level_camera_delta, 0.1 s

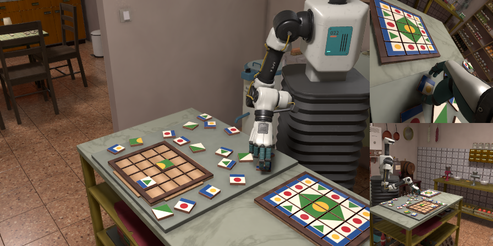R 257 705 1102, 0 100 1, -23 0 -97, 61, tips 15 9 125, 24 84 125, 6 85 125, -10 40 66, -21 39 59. Base. Camera 751, -1 45 90, 100 3 0

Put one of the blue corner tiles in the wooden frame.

R500510500500500500501t500499500i500500500m500500500r500500500l500500500
